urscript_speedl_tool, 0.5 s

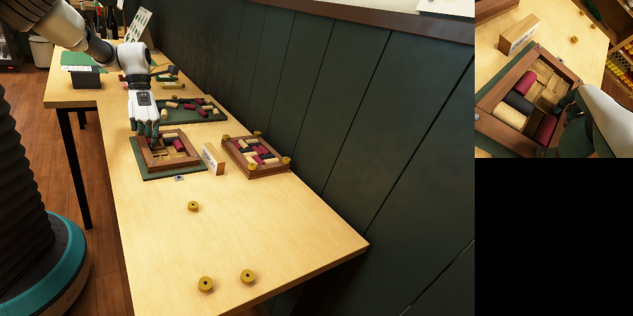R -205 390 674, -8 99 15, 47 17 -87, 39, tips 15 10 124, 14 83 125, 6 44 68, -10 41 60, -22 40 54. Base. Camera 430, 8 53 84, 99 -15 0

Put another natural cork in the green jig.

speedl(in_tool([0.016, -0.036, -0.035, -0.01, -0.01, -0.10]), a=5)
rq_move(154)
set_thumb([0.000, 0.002, 0.000])
set_index([0.000, 0.000, 0.000])
set_middle([0.000, -0.002, 0.009])
set_ring([0.000, 0.000, 0.005])
set_little([0.001, -0.001, 0.008])
set_base([0.000, 0.000, 0.000])
